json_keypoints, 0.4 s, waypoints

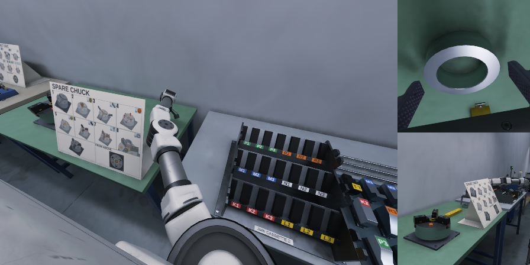R 805 510 39, -5 41 -91, -99 -11 0, 110. Base. Camera 247 29 612, 67 25 -70, 35 -94 0
{"arm": {"points": [810.2, 460.9, 148.0, 869.2, 517.5, 38.8, 740.0, 503.3, 38.9]}, "base": [0.0, 0.0, 0.000]}

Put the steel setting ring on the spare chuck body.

{"arm": {"points": [810.2, 460.0, 141.4, 849.3, 515.2, 32.5, 759.9, 505.4, 32.6]}, "base": [0.1, -0.1, 0.000]}
